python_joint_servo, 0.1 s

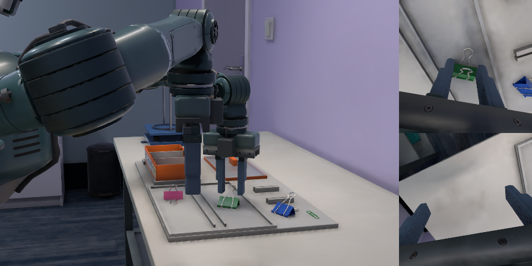R joints 108 40 -88 111 -72 98 -107, 393 -136 958, 0 0 -100, 0 100 0, 110. L joints 100 40 -102 97 97 -84 -57, 484 177 845, 1 0 -100, 92 -39 0, 33. Torso joints 264. Base. Camera 377 -887 1157, 4 98 -18, 100 -4 0
right.servo_j([1.893, 0.702, -1.531, 1.941, -1.248, 1.706, -1.875])
right.gripper.move(0.110)
left.servo_j([1.754, 0.692, -1.776, 1.687, 1.693, -1.468, -0.998])
left.gripper.move(0.033)
torso.move(0.264)
base.move(0.000, 0.000, 0.000)

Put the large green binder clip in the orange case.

left.servo_j([1.754, 0.695, -1.775, 1.689, 1.692, -1.466, -0.998])
left.gripper.move(0.000)
